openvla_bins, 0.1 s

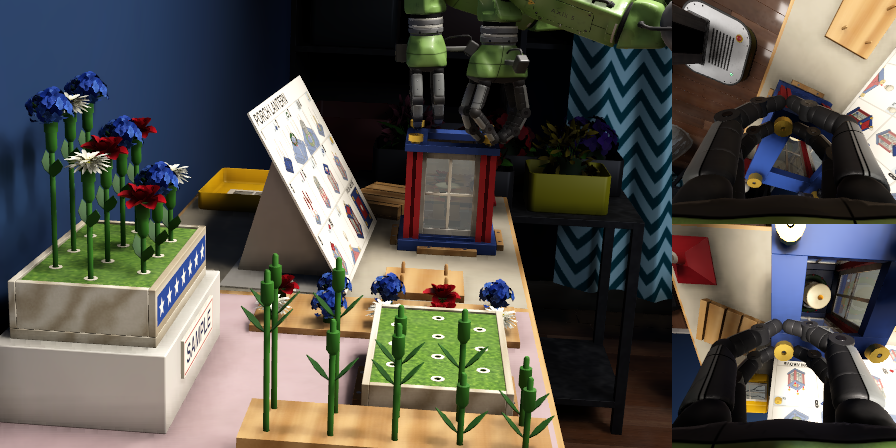R 161 -185 1973, 4 96 26, -2 26 -96, 0, tips 19 -9 144, 18 6 142, -18 17 146, -18 -18 146. L 260 -143 1831, -1 98 20, -95 5 -30, 0, tips 18 9 143, 18 -6 142, -18 -18 146, -18 17 146. Base. Camera 537, 3 -96 -26

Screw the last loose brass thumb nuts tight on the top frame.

127 129 125 126 171 140 0 128 128 128 128 128 128 128 128 128 128 128 128 125 128 129 127 171 139 0 128 128 128 128 128 128 128 128 128 128 128 128 128 128 128
